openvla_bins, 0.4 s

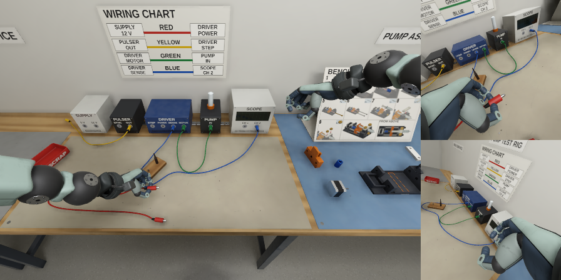R 232 -69 509, -39 77 51, -43 -64 64, 12, tips 14 22 91, 14 57 92, 5 37 62, -9 34 55. L -181 153 558, 50 66 56, 6 62 -78, 2, tips 14 -28 90, 15 -49 92, 5 -38 53, -8 -36 47. Base. Head 0 45. Camera 569, 0 -70 -71

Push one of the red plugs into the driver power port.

128 128 128 128 128 128 36 128 128 128 128 128 128 128 128 128 128 128 128 110 108 135 119 89 84 0 128 128 128 128 128 128 128 128 128 128 128 128 128 128 128 128 128
